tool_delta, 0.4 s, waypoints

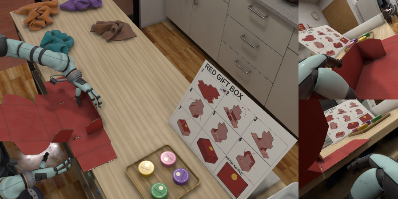R -340 1069 686, 25 24 94, 97 1 -26, 79, tips 13 -7 104, 18 85 105, 3 85 105. L -244 1019 906, 17 88 -45, -84 36 39, 80, tips 16 7 102, 18 -79 106, 4 -90 105. Base. Camera 1897, 0 74 68, 100 0 0

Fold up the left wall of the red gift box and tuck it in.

R503511514496500501501t500500500i500499500m500501500 L496504507504497496495t494498500i501506501m500500500 B500500500
